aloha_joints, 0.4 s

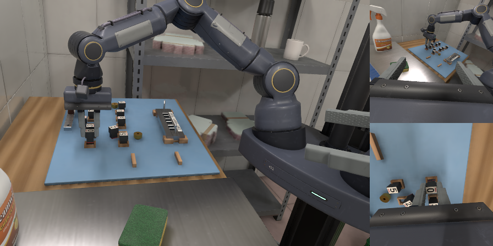R joints 36 47 30 67 -44 71 115, 554 -419 55, 0 0 -100, 90 -43 0, 23. L joints 15 14 2 118 68 69 56, 419 97 262, 22 -96 -18, -96 -25 15, 110. Torso joints 515. Base. Camera 813 219 416, -62 -66 -42, -76 64 12
[0.258, 0.247, 0.027, 2.054, 1.180, 1.208, 0.980, 1.00, 0.632, 0.816, 0.527, 1.170, -0.766, 1.232, 2.010, 0.21, 0.515, 0.000, 0.000, 0.000]

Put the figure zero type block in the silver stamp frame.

[0.257, 0.244, 0.027, 2.053, 1.179, 1.208, 0.984, 1.00, 0.654, 0.755, 0.583, 1.199, -0.767, 1.286, 1.884, 0.16, 0.513, 0.000, 0.000, 0.000]
